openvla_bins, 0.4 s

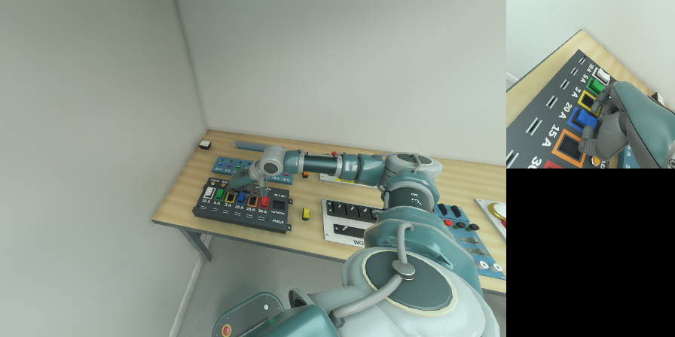R -44 104 648, 1 67 74, -99 -12 12, 13, tips 17 27 106, 18 67 108, 7 43 74, -10 41 66, -21 40 59. Base. Camera 609, 0 -66 -75

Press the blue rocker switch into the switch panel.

128 128 128 128 128 128 11 128 128 128 128 124 128 128 128 128 128 128 128 128 127 128 128 128 128
